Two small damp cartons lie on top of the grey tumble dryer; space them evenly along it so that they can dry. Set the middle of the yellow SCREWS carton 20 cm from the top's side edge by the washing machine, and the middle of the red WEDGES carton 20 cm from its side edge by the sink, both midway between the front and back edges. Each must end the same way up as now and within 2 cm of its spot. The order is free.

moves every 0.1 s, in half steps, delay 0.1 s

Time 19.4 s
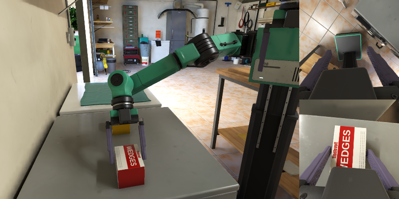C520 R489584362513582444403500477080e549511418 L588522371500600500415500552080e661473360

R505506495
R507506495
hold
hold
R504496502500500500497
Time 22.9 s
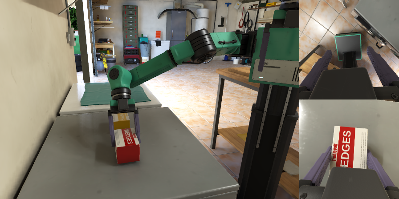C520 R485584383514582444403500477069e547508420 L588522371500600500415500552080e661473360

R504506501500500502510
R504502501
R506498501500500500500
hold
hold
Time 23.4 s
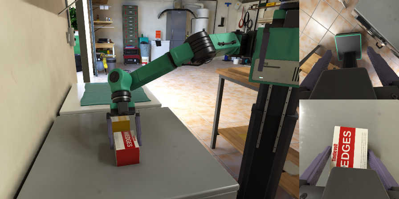C520 R485586383513582444403499477079e547510420 L588522371500600500415500552080e661473360

hold
hold
R500474518
R496448534
R492428545
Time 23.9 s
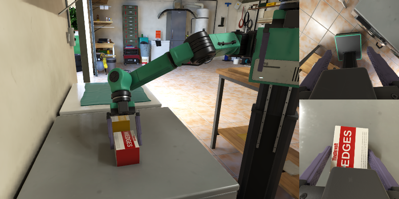C520 R485585384513582444403500477079e547508420 L588522371501600500415500552080e661473360

R495422552
R511420554
R530426552
R539442539
R541462525
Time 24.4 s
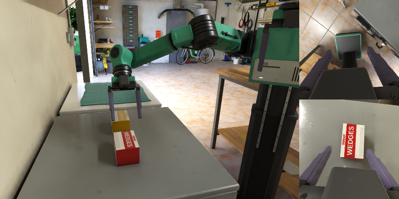C520 R486565398513582444403499477079e550495419 L588522371501600500415500552080e661473360

R527480513
hold
hold
R502500500
hold
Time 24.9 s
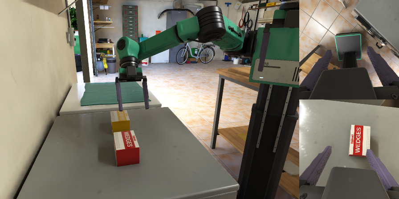C520 R491560401513582444403500477079e553491417 L588522371501600500415500552080e661473360

hold
hold
R504498499
hold
hold
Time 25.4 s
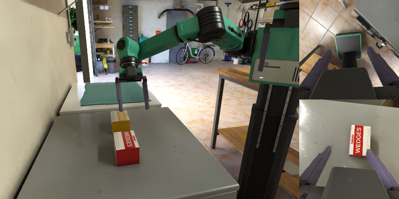C520 R491560401513582444403500477079e553491417 L588522371500600500415500552080e661473360

hold
hold
hold
hold
hold
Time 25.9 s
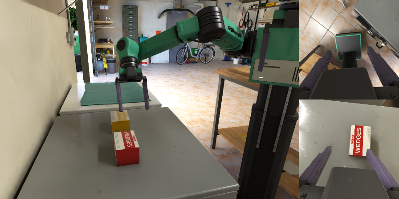C520 R491560401513582444403500477079e553491417 L588522371500600500415500552080e661473360

hold
hold
hold
hold
hold
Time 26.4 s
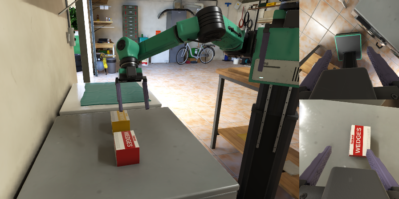C520 R491560401513582444403500477079e553491417 L588522371500600500415500552080e661473360

done
